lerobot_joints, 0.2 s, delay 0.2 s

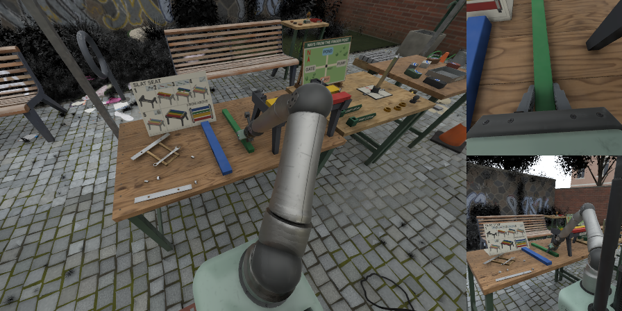R joints 42 47 25 102 -33 -2 2, 667 -204 20, 64 1 -77, 1 -100 0, 34. Torso joints 389. Camera 5 121 678, 62 -25 -75, -37 -93 0
{"j1.pos": 41.8, "j2.pos": 47.0, "j3.pos": 25.2, "j4.pos": 101.6, "j5.pos": -32.8, "j6.pos": -1.7, "j7.pos": 2.5, "grip.pos": 31, "t1.pos": 389.0}

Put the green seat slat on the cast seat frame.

{"j1.pos": 37.9, "j2.pos": 40.8, "j3.pos": 22.1, "j4.pos": 102.9, "j5.pos": -28.4, "j6.pos": 0.7, "j7.pos": 6.2, "grip.pos": 0, "t1.pos": 389.1}
